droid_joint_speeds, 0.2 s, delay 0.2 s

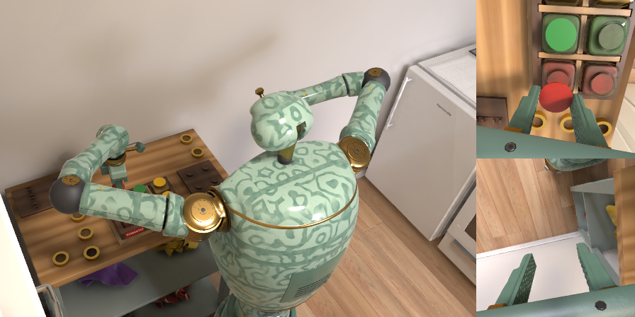R joints 121 56 -125 131 -112 83 -133, 363 -237 992, 1 1 -100, 0 100 1, 53. L joints 116 61 -120 111 121 -89 153, 441 317 993, 1 -1 -100, -98 17 -1, 39. Torso joints 348. Base. Camera -609 646 2238, 56 -42 -71, -51 -85 10

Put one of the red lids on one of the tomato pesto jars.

[0.00, 0.00, 0.00, -0.01, 0.00, 0.00, -0.01, 0.52, 0.00, -0.01, 0.00, -0.01, 0.00, 0.00, 0.00, 0.74, 0.000, 0.000, 0.000, 0.00]
